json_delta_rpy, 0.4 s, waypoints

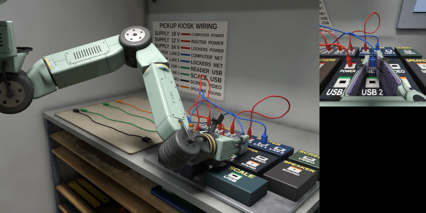R 678 -418 880, 98 0 -21, 0 -100 0, 14. Base. Camera 6 -833 1207, 64 71 -28, 74 -67 -1

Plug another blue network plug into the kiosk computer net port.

{"arm": {"position": {"x": 0.0, "y": 0.0, "z": -1.0}, "grip": 0.20}, "base": {"forward": -0.1, "left": 0.1, "turn_left": 0.0}}
